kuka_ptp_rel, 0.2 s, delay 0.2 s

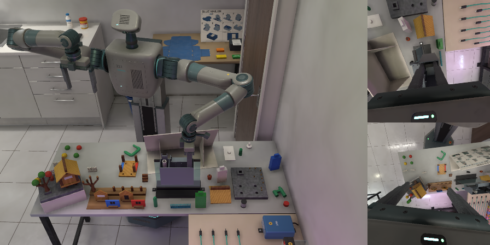R joints 129 34 -88 114 -50 97 -96, 425 -120 584, 0 0 -100, 0 100 0, 128. L joints 113 72 -122 118 -89 78 149, 485 436 258, -1 0 -100, 97 25 -1, 30. Torso joints 809. Base. Camera 1633 743 1491, -74 -22 -63, -26 96 -2

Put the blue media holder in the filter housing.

R: PTP_REL {A1 0.05, A2 -0.02, A3 0.02, A4 -0.10, A5 0.05, A6 0.07, A7 -0.04}
L: PTP_REL {A1 4.57, A2 0.59, A3 -0.03, A4 -0.16, A5 2.94, A6 3.52, A7 -1.03}
